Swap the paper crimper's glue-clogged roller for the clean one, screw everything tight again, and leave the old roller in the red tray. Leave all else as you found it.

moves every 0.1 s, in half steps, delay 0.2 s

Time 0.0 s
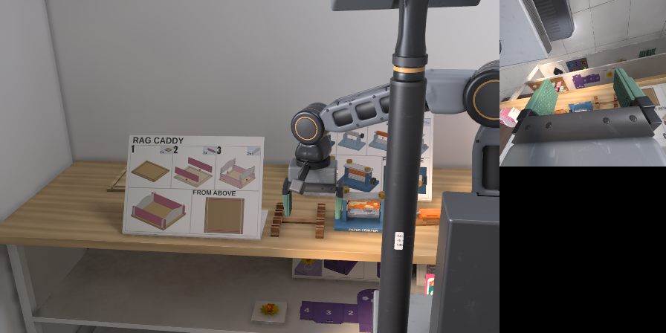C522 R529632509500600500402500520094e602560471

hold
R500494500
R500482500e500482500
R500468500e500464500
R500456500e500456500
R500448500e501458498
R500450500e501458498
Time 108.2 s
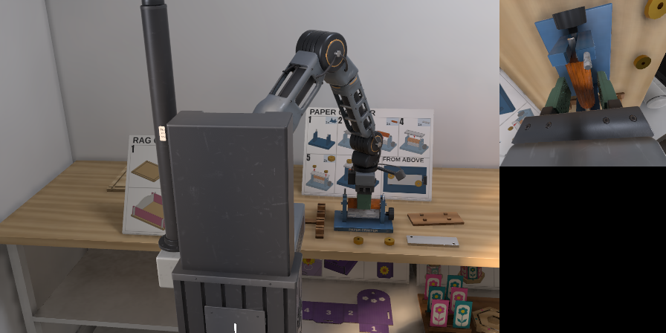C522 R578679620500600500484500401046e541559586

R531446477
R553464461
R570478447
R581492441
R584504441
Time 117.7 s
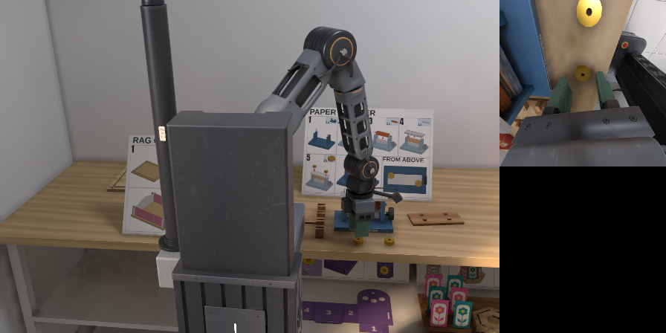C522 R570689591500600500514500401042e547559577

hold
hold
R500512500
R502524501
R502528501
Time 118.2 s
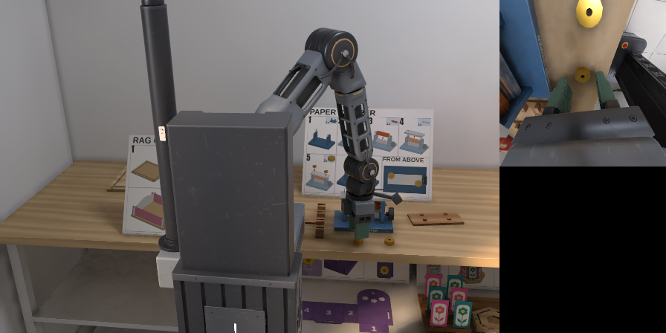C522 R570691591500600500514500401042e548560578

R500528500
R500522500
R500512500500500500460
R500506500500500500460
R500502500498500499460
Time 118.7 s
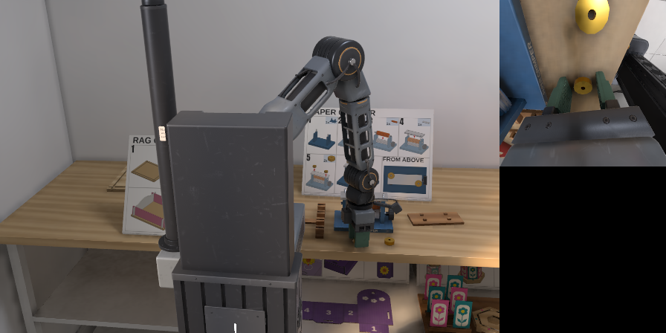C522 R571697591500600500514500401042e552565580

hold
R500500500500500500460
hold
hold
hold
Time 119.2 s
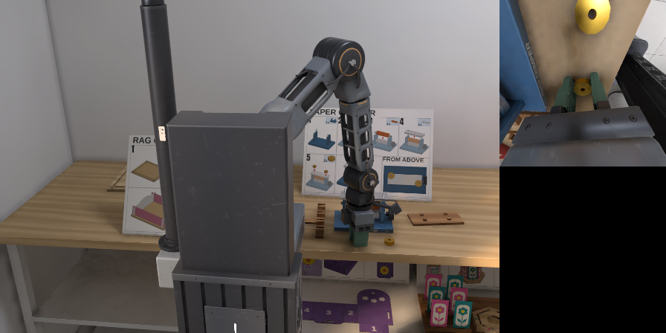C522 R570697591500600500514500401026e552565580

hold
R500484500
R500464500
R499438504
R498418511500496500500
R498410527500492500500
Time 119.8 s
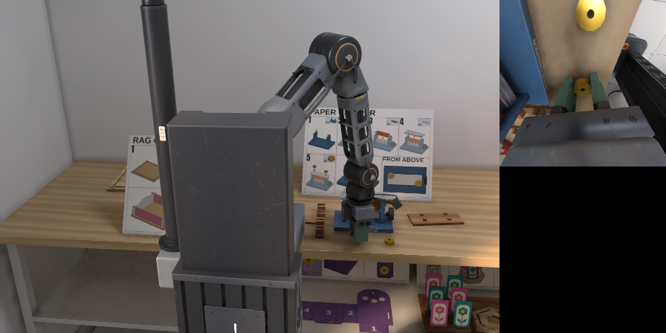C522 R570690591500600500514500401026e547559578

R493416544499488502500
R493426563499486502500
R492436573502486501500
R491446583502486501500
R490456587500486500500
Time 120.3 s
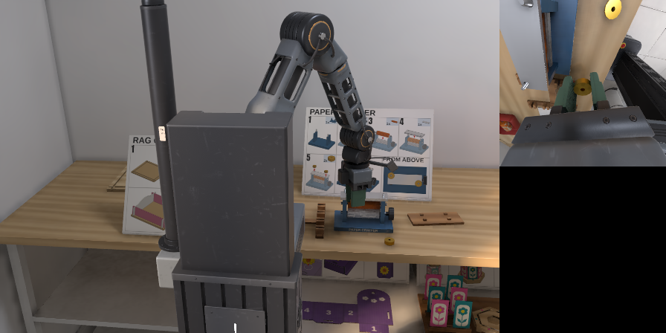C522 R568667605500600500525500403026e530548575

R490478584500488500500
R492498573502490501500
R495514546502494501500
R497522519
R499518504
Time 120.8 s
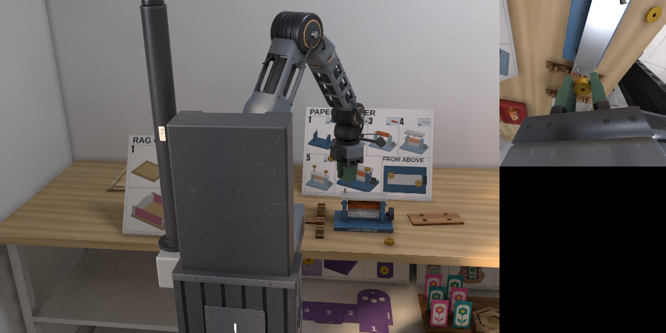C522 R566663625500600500534500406026e528550582

R500512500500498500500
R501506498
R500504500500500500500
R500502500
hold
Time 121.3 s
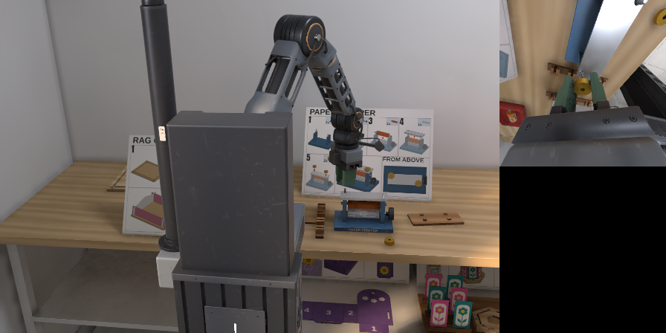C522 R566666625500600500535500406026e529551584

hold
R500510500
R499520502
R499524502
R499522502
R500516500
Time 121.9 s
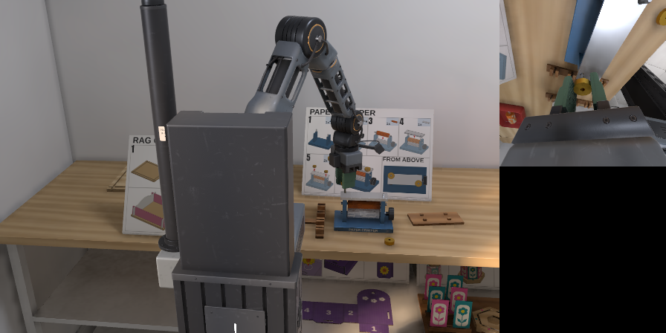C522 R565669625500600500535500406026e531553586

R500510500
R500506500
R500504500
hold
hold
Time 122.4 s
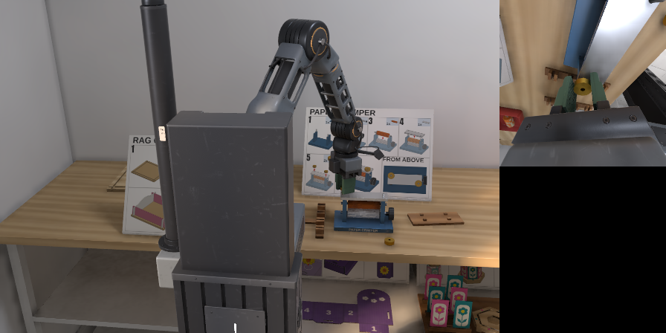C522 R565672625500600500535500406026e532554587

R500504500500538500500
R500504500500576500500
R500504500500598500500
R500504500500612500500
R500504500498618499500
R500504500498618499500
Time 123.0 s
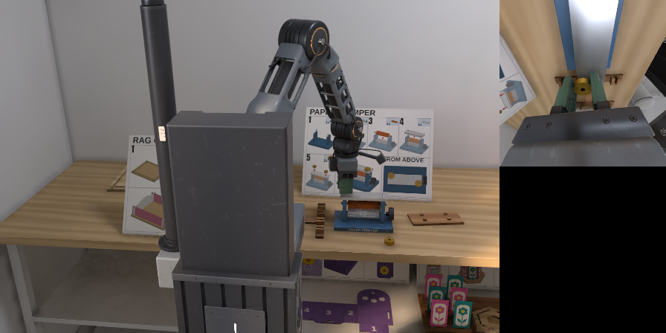C522 R565672625500600500477500403026e532554587

R500504500500618500500
R500504500500620500500
R500504500500620500500
R500504500500618500500
R500504500500616500500
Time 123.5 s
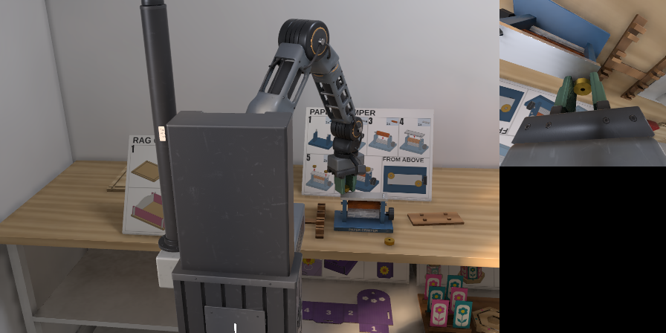C522 R565672625500600500402500479026e532554587

R502504501500620500500
R502504501500618500500
R502504501498618499500
R502504501498618499500
R502504501500620500500
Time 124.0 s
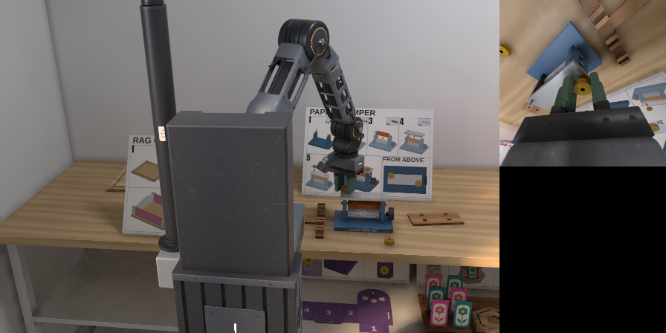C522 R565672625500600500438500578026e532554587

R502504501500618500500
R500504500500616500500
R500504500500618500500
R500504500500618500500
R500504500500618500500
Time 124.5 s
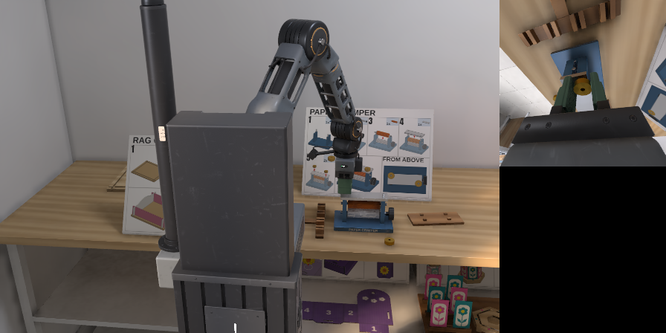C522 R565672625500600500544500590026e532554587

R500504500500618500500
R500502500500608500500
R500504500500594500510
R500504500500560500509
R500504500500530500500
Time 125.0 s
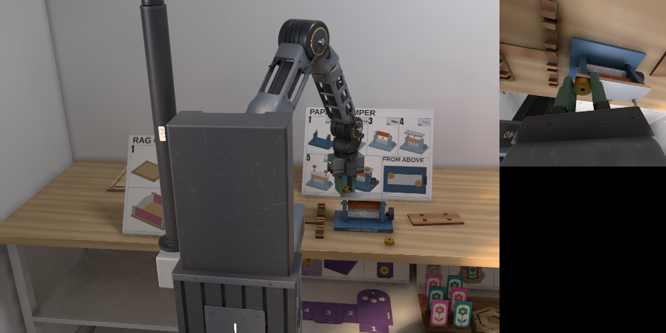C522 R565672625500600500600500505026e532554587

hold
R500500500
R500498500500500500500
hold
hold
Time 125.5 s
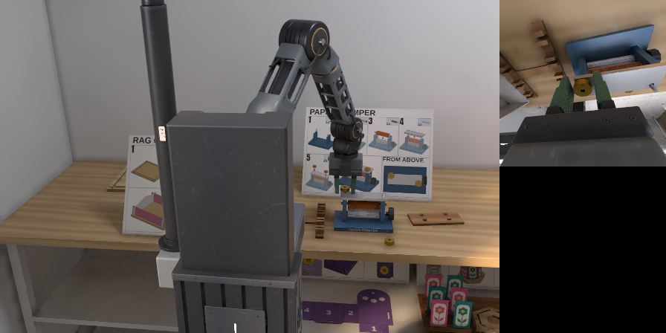C522 R565673625500600500599500483035e532554587

hold
R500500500500462500500
R500500500500420500500
R500500500500398500500
R500500500500390500500
R500500500500386500500
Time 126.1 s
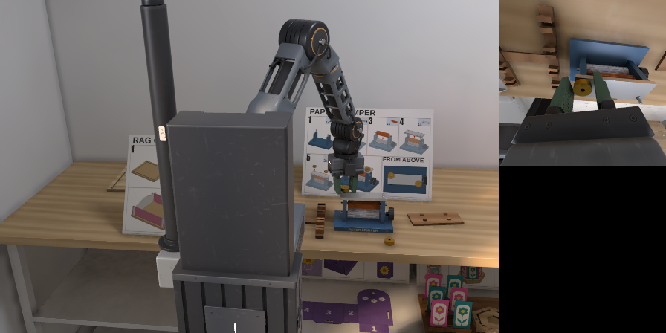C522 R565673625500600500594500534035e532554587

R500500500500382500500
R500500500500382500500
R500500500500384500500
R500500500499382502500
R500500500499382502500
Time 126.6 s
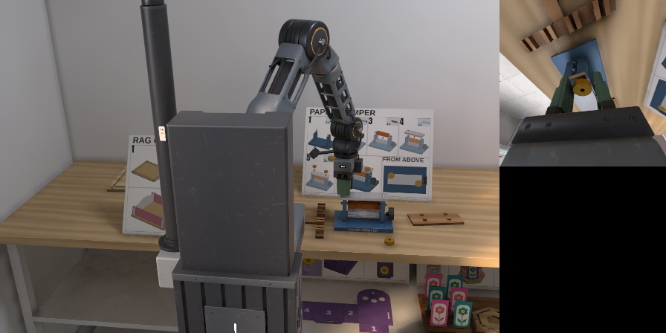C522 R565673625500600500512500599035e532554587

R500500500500384500500
R500500500500382500500
R500500500500382500500
R500500500500384500500
R500500500500386500500
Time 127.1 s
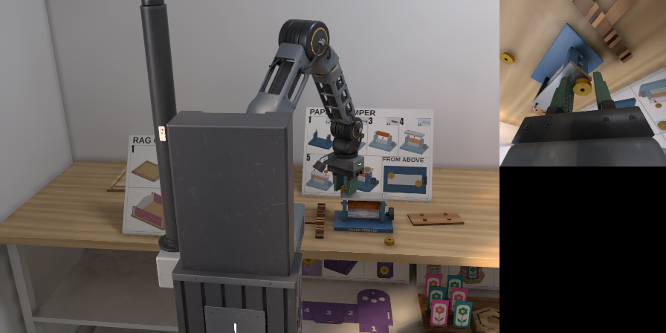C522 R565673625500600500415500553035e532554587

R500500500500384500500
R500500500500382500500
R500500500499382502500
R500500500499384502500
R500500500500382500500
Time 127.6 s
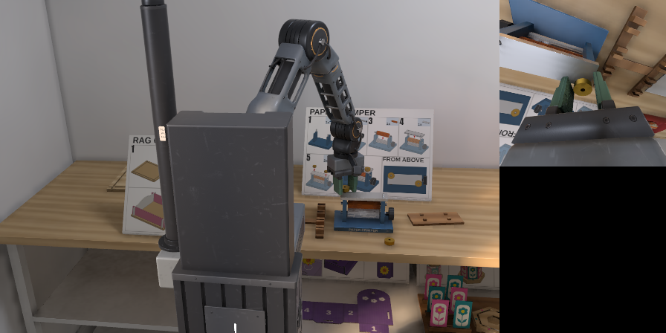C522 R565673625500600500415500447035e532554587

R500500500502382501500
R500500500502386501500
R500500500500390500500
R500500500500402500465
R500500500500436500500
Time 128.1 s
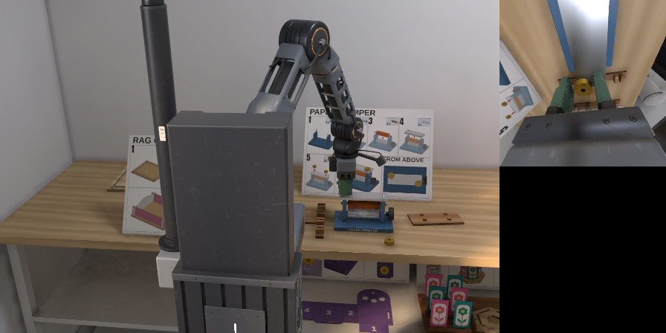C522 R565673625500600500509500400035e532555587

R500500500500470500500
hold
hold
R500500500500500500500
hold
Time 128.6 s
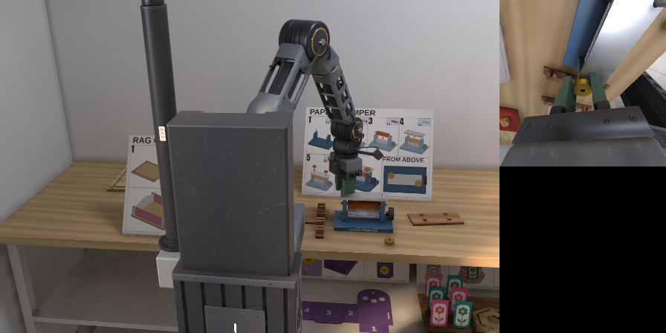C522 R565673625500600500539500408026e532555587

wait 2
R500500500500538500500
R500500500500580500500
R500500500500602500500
R499500502500612500500
R499500502498616499500
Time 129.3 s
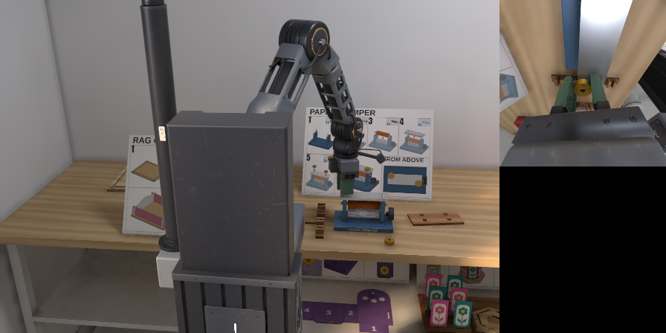C522 R565673625500600500490500401026e532555587

R499500502498616499500
R499500502500618500500
R500500500500618500500
R500500500500616500500
R502500501500618500500
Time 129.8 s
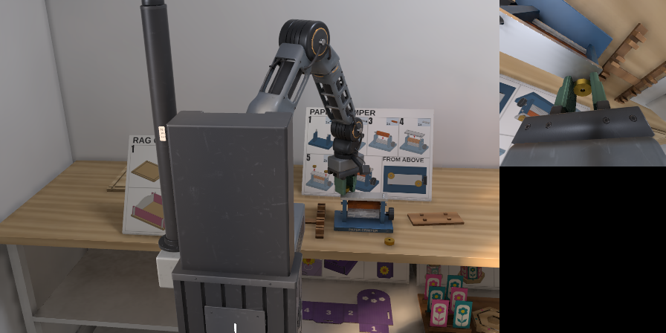C522 R565673625500600500406500466026e532555587

R500500503498618499500
R500500503498616499500
R502500501500618500500
R502500501500618500500
R502498501498616499500
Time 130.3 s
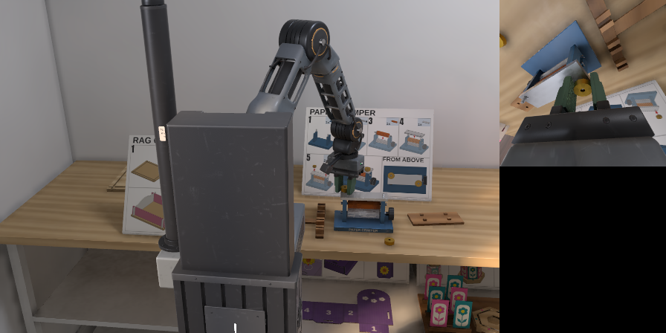C522 R565673625500600500429500570026e532555587

R502498501498616499500
R502498501498618499500
R502498501498618499500
R502498501498618499500
R502498501498616499500
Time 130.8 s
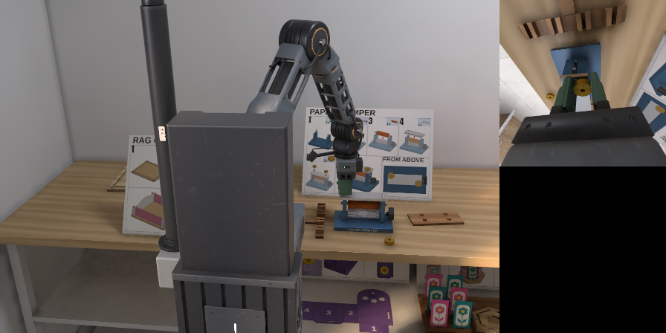C522 R565673625500600500532500595026e532555587

R500498500498616499500
R500498500498614499500
R500498500500610500500
R500498500500596500510
R500498500498564499509
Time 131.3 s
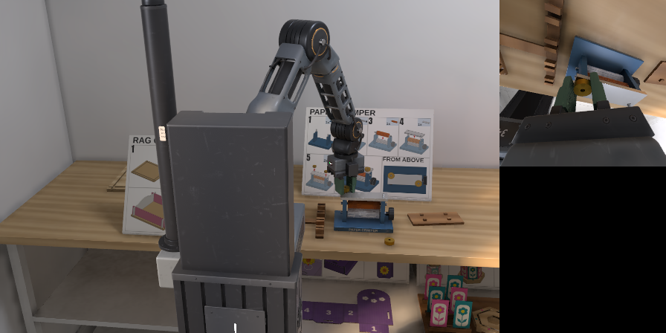C522 R565673625500600500599500514026e532555587

R500498500500530500500
R500498500500510500500
hold
hold
hold
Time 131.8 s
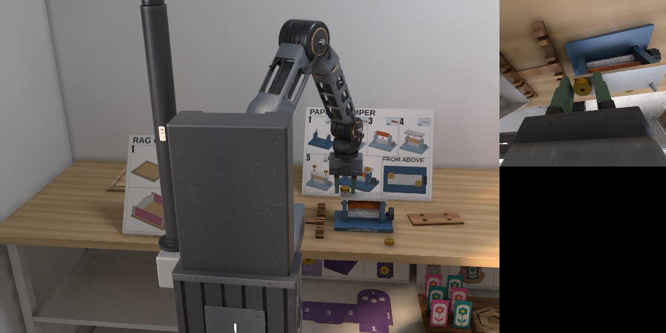C522 R565673625500600500599500483035e532554587

hold
R500500500500462500500
R500500500500422500500
R500500500500400500500
R500500500500390500500
R500500500500384500500
R500500500500384500500
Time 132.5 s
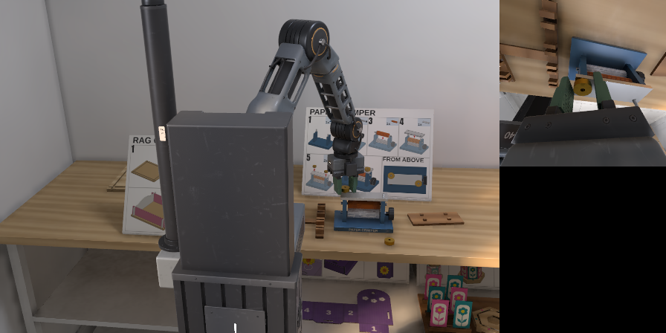C522 R565673625500600500591500542035e532554587

R500500500499384502500
R500500500499382502500
R500500500502382501500
R500500500502382501500
R500500500500384500500
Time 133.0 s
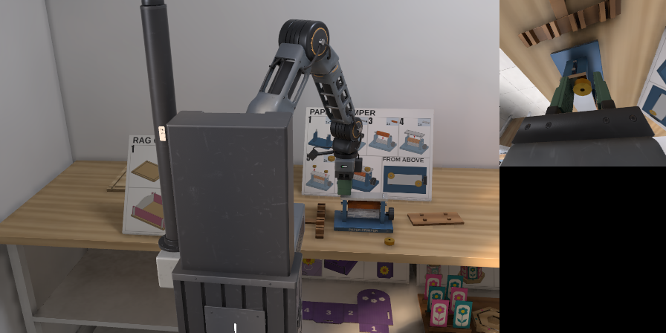C522 R565673625500600500501500600035e532554587

R500500500500382500500
R500500500500384500500
R500500500500384500500
R500500500500384500500
R500500500500384500500
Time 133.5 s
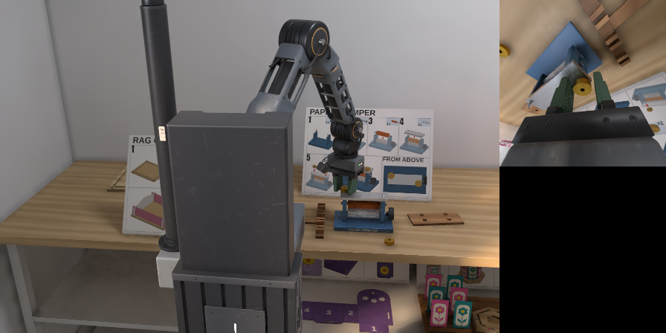C522 R565673625500600500410500544035e532554587

R500500500500384500500
R500500500500382500500
R500500500500382500500
R500500500500384500500
R500500500500384500500
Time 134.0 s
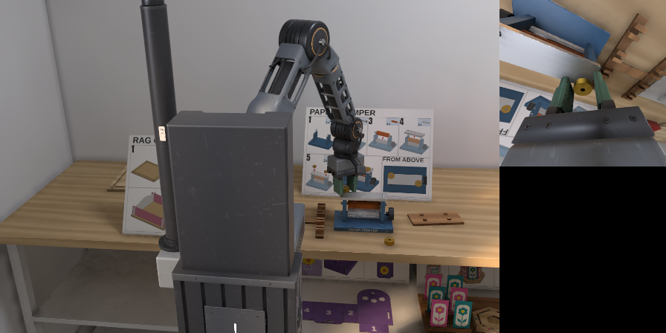C522 R565673625500600500421500438035e532554587

R500500500500384500500
R500500500500390500500
R500500500500404500465
R500500500500436500500
R500500500500472500500
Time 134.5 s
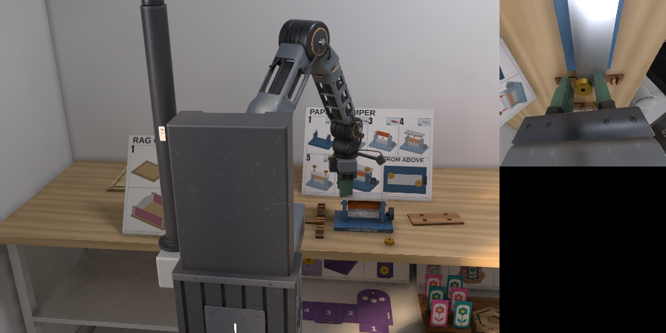C522 R565673625500600500517500401035e532555587

R500500500500490500500
hold
hold
hold
hold
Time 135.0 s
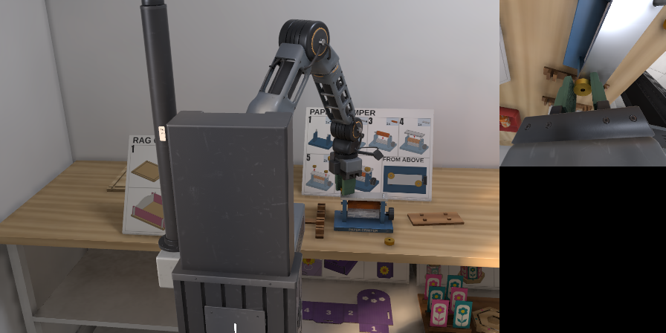C522 R565673625500600500538500407026e532555587

R500500500500538500500
R500500500500578500500
R500500500500600500500
R500498500500612500500
R500498500500616500500
R500498500500616500500
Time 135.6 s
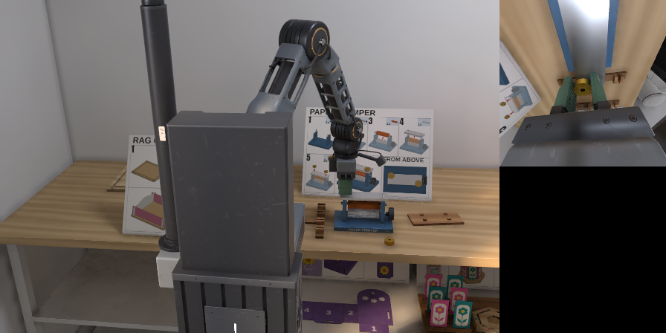C522 R565673625500600500467500406026e532555587

R500498500500618500500
R500498500498618499500
R500498500498618499500
R500498500500616500500
R500498500500618500500
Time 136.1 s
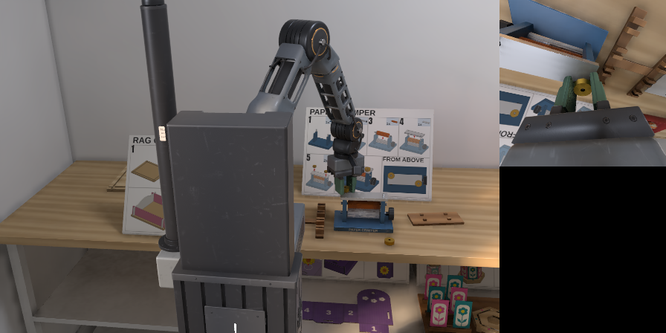C522 R565673625500600500401500488026e532555587

R500498500500618500500
R500498500500618500500
R500498500498616499500
R500498500498616499500
R500498500498616499500
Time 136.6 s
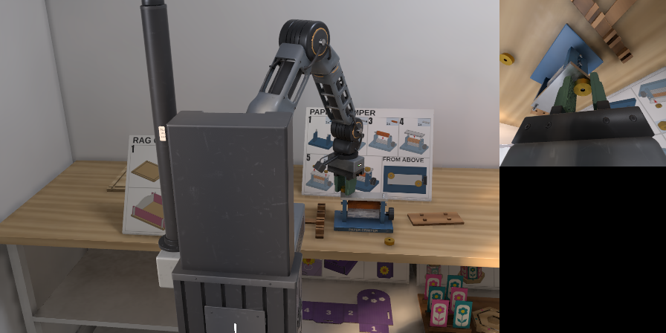C522 R565673625500600500447500585026e532555587

R500498500498618499500
R500498500498618499500
R500498500500616500500
R500498500500618500500
R500498500500616500500
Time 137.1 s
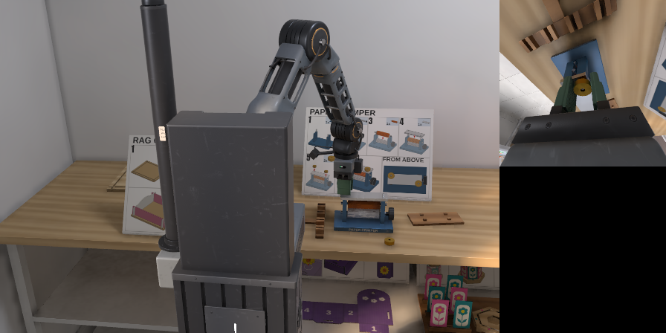C522 R565673625500600500553500585026e532555587

R500498500500614500500
R500498500500608500500
R500498500500596500510
R500498500500562500509
R500498500500530500500
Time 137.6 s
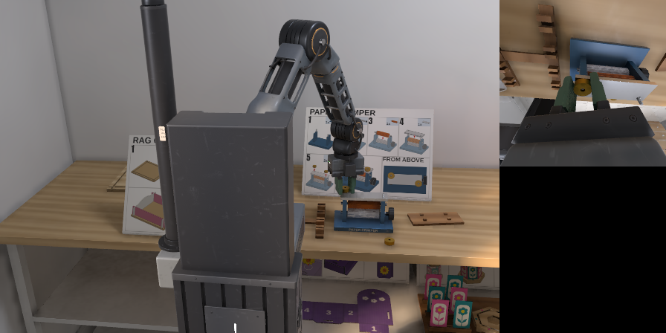C522 R565673625500600500600500497026e532555587

hold
R500498500500502500500
hold
R500500500
hold
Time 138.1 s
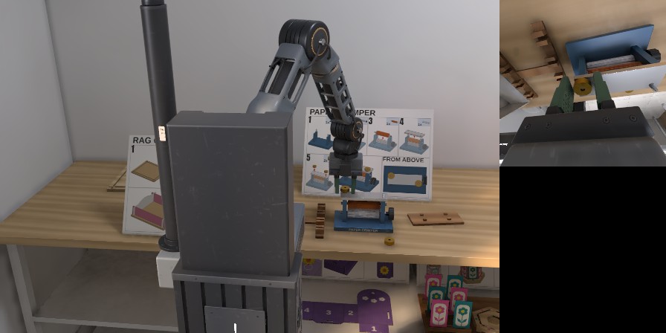C522 R565673625500600500599500483035e532554587

hold
R500500500500464500500
R500500500500424500500
R500500500500402500500
R500500500500390500500
R500500500500384500500
R500500500500382500500
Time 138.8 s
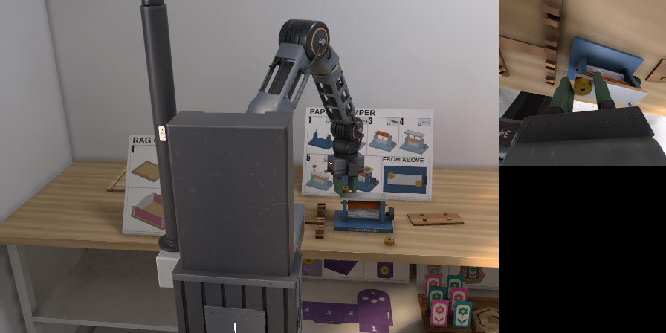C522 R565673625500600500586500551035e532554587

R500500500500382500500
R500500500500384500500
R500500500500382500500
R500500500499382502500
R500500500499384502500
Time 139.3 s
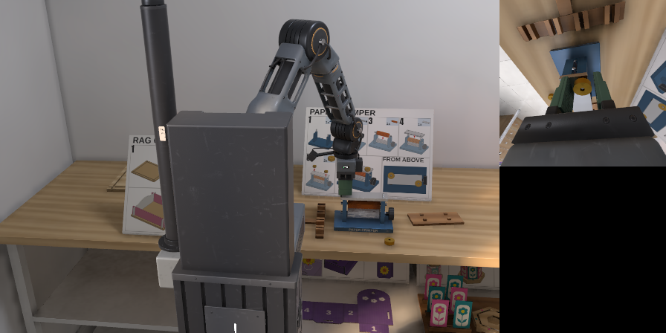C522 R565673625500600500491500600035e532554587

R500500500500384500500
R500500500500384500500
R500498500500382500500
R500500500500382500500
R500500500500384500500
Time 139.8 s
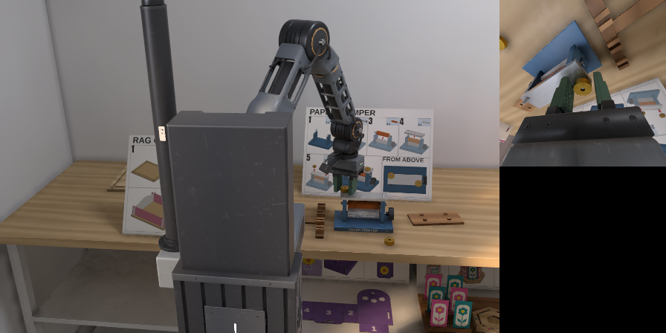C522 R565673625500600500406500535035e532555587

R500500500500386500500
R500500500500384500500
R500500500500384500500
R500500500499384502500
R500500500499382502500
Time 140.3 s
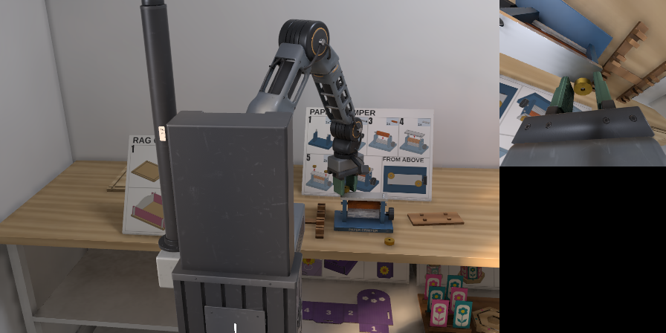C522 R565673625501600500428500431035e532554587

R500500500502384501500
R500500500502390501500
R500500500500406500465
R500500500500438500500
R500500500500472500500
